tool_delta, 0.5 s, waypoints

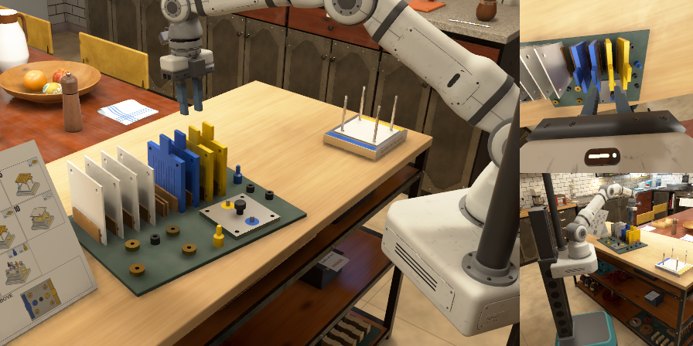R -123 544 1293, 10 99 -10, 74 -1 68, 28. Base. Camera 775, 3 48 88, 100 -5 0

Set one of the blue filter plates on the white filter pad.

R515475536501499500500
